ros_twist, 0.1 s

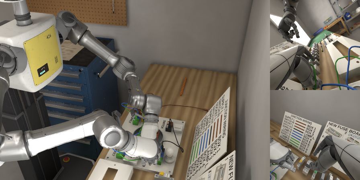R 706 -266 240, -7 35 -93, 98 21 0, 14, tips 15 29 134, 16 72 136, 7 47 80, -11 43 71. L 656 -160 101, 8 -33 -94, -20 92 -34, 47, tips 12 -8 133, 16 -94 135, 7 -47 80, -11 -44 71. Base. Camera 912 -895 966, -30 77 -56, 94 35 -3

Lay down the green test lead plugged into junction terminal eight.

right_twist: {linear: {x: 0.000, y: 0.000, z: 0.000}, angular: {x: 0.00, y: 0.00, z: 0.00}}
right_gripper: {position: 0.014}
right_thumb: {thumb_x: 0.000, thumb_y: 0.000, thumb_z: 0.000}
right_index: {index_x: 0.000, index_y: 0.000, index_z: 0.000}
right_middle: {middle_x: 0.000, middle_y: 0.000, middle_z: 0.000}
right_ring: {ring_x: 0.000, ring_y: 0.000, ring_z: 0.000}
left_twist: {linear: {x: 0.010, y: 0.025, z: 0.077}, angular: {x: 0.00, y: 0.00, z: 0.00}}
left_gripper: {position: 0.047}
left_thumb: {thumb_x: 0.000, thumb_y: 0.000, thumb_z: 0.000}
left_index: {index_x: 0.000, index_y: 0.000, index_z: 0.000}
left_middle: {middle_x: 0.000, middle_y: 0.000, middle_z: 0.000}
left_ring: {ring_x: 0.000, ring_y: 0.000, ring_z: 0.000}
cmd_vel: {linear: {x: 0.000, y: 0.000}, angular: {z: 0.00}}
